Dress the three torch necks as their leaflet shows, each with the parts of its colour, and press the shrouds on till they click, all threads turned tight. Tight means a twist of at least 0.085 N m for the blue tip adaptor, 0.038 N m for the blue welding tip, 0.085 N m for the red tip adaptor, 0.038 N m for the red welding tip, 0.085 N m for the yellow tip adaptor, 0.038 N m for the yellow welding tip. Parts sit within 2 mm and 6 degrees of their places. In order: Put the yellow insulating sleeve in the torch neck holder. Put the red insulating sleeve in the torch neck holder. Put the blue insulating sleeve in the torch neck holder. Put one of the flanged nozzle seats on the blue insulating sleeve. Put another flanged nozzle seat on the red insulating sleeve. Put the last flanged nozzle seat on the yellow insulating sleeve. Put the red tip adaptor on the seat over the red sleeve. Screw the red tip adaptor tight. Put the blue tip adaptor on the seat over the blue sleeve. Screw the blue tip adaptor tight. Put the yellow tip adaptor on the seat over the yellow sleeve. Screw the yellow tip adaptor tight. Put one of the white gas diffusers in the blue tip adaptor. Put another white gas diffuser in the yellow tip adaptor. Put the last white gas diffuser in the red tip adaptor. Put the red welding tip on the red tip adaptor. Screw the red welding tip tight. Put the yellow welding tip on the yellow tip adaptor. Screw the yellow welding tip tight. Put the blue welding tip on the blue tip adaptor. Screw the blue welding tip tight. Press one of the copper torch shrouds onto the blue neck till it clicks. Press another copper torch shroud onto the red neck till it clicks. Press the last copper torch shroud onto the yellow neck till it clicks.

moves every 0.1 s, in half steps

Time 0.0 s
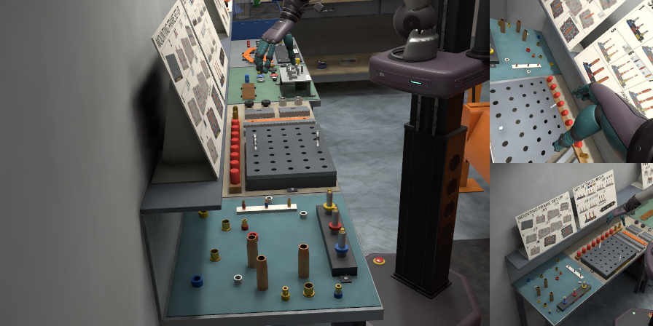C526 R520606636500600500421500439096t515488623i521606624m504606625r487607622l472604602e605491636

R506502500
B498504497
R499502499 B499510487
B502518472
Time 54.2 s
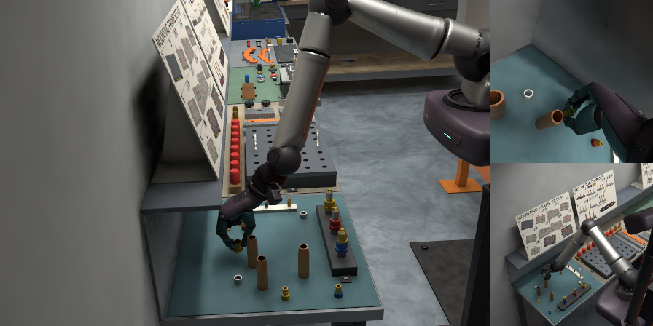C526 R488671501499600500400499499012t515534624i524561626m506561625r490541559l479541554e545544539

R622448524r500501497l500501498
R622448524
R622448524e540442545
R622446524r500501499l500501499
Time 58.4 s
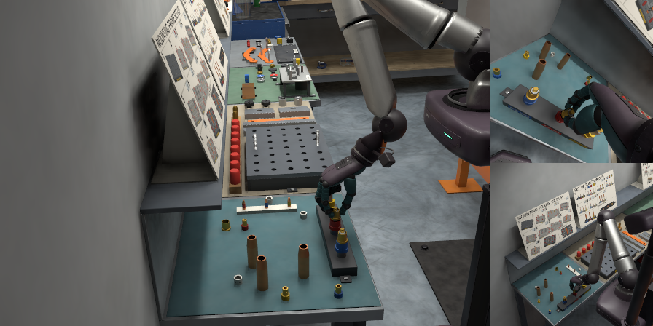C526 R545660511499600498400499499012t514534624i524560625m506561625r490543556l478542551e555534558

R503510500
hold
Rt502513496i498491497m501494498
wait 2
Rt502508498i499494498m500496499
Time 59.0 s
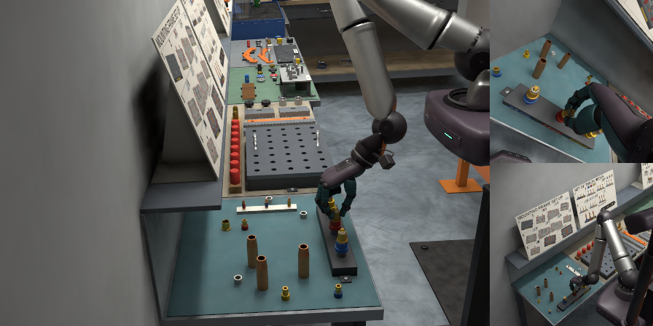C526 R545661511498600498400498499013t514534624i523561625m507562625r490543556l478542551e554536558

R501500499500498500500t500502500i500499500m499499500
Rt500499500i500502500m499501500
R503494500t500497500i500504500m500504500
R503470500500498500500t500494500i500507500m500506500r500499501l500500501
R497444503500496500500t501493500i500506500m501507500r500498504l501498503e545428501
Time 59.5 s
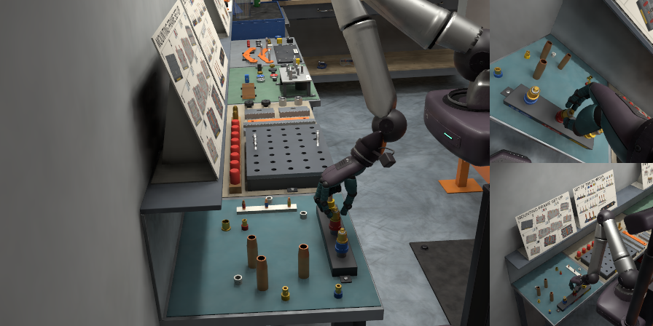C526 R545659511499600498400499498022t514529624i523566626m506566625r490542556l478542551e555534557

R476424509500492500500t501495500i500503500m500503500l501498506e571400502
R451428519501486499500r500498507l500499503e582398508
R417460529501482499500m500499500l501498503
R394498537501480499500m500499500r500500504l501498503
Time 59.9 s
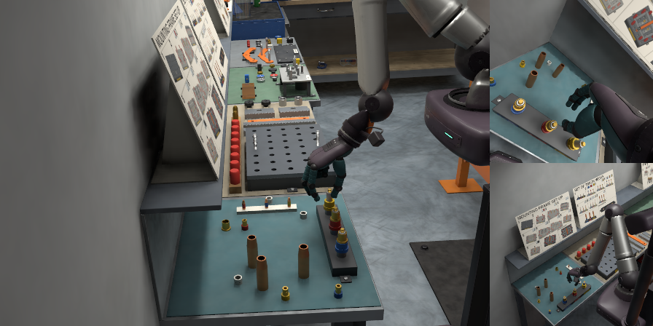C526 R539649513499600498400499492027t515526624i523568626m506568625r490540563l478540556e566519558

R382528541501480499500r500500502
R377542545500480500500r500500502l500500502
R377546545501480501500
R377546545501480501500l500501501
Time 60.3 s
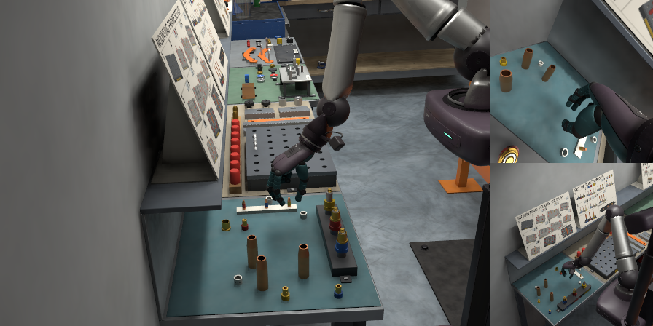C526 R516656521500600499402500478027t515526624i523568626m506568625r490540565l479539559e564524563

R379546544501480501500
R379544541501482501500
R380546540501482501500
R382544535501484501500
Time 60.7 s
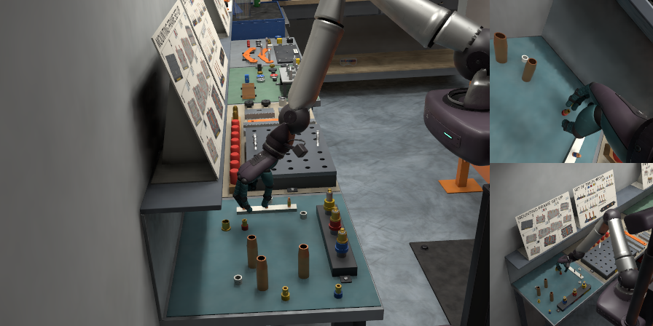C526 R495664528500600500405500468027t515526624i523568626m506568625r490540566l479539559e558535566

R390540527
R405534516
R429530507
R453528500
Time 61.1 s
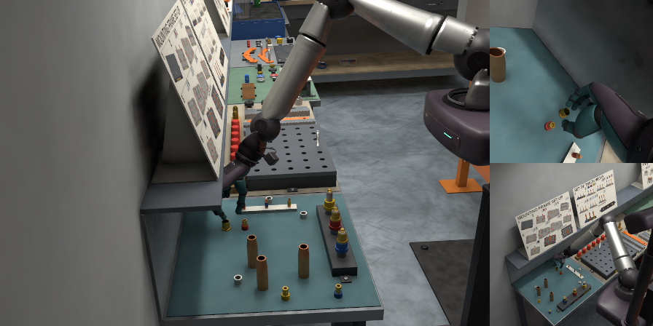C526 R481670531500600500406500465027t515526624i523568626m506568625r490540566l479539559e552546566

R477520499
hold
R500502500
R501500501500500500500
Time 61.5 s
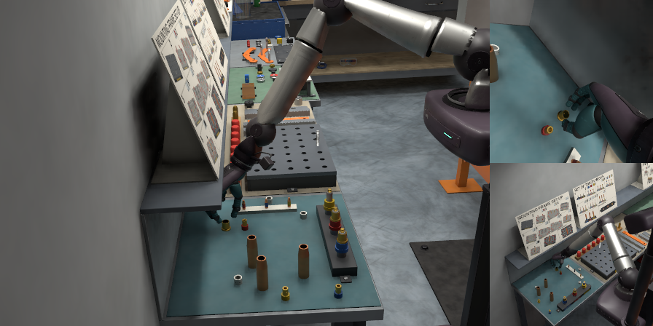C526 R478673531500600500406500465027t515526624i523568626m506568625r490540566l479539559e551550565

hold
hold
R501498499
R501504499
R503516500
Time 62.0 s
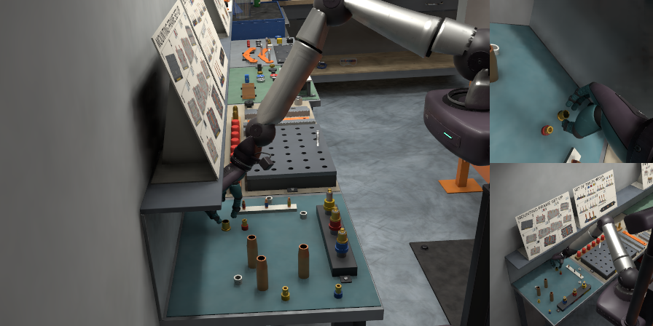C526 R477673531500600500406500465027t515526624i523568626m506568625r490540566l479539559e551550565

R503524500
R503526500
R503520500
hold
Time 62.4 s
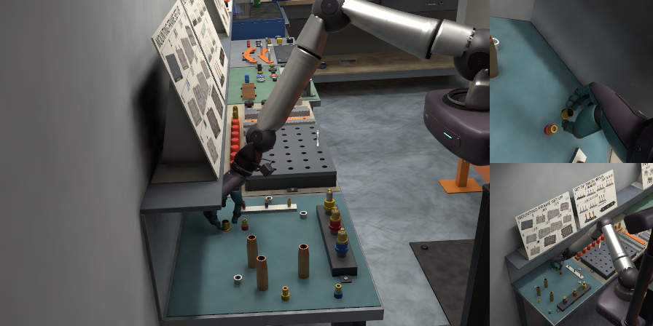C526 R478677531500600500406500465027t515526624i523568626m506568625r490540566l479539559e550554565

hold
hold
Rt500505500i500494500m500495500
hold
Rt500505500i500494500m500495500
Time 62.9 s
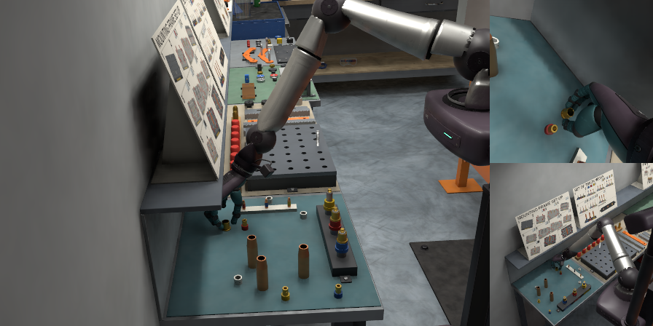C526 R478678531500600500406500465020t515529624i523564626m506564625r490540566l479539559e550554565

Rt500504500i500494500m500495500
Rt500504500i500494500m500495500
Rt499500500i500499500m500495500
Rt500504499i500497499m500499499
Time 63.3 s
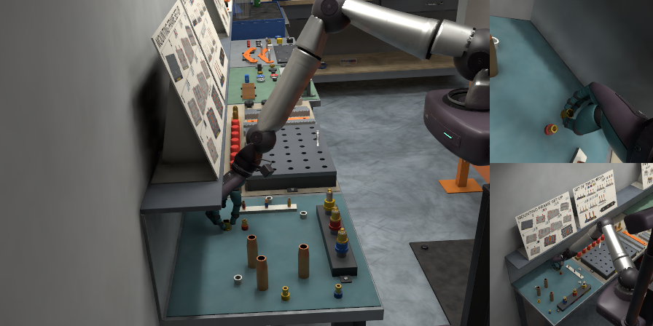C526 R478678531500600500406500465014t515531625i524560626m506560626r490540566l479539559e550554565

Rt501510497i499495498m500498498r500500498l500500498
Rt502515495i499493497m500496497r500500497
Rt501513496l501500497
R503494500t501513497i499492498m500494498r500500497
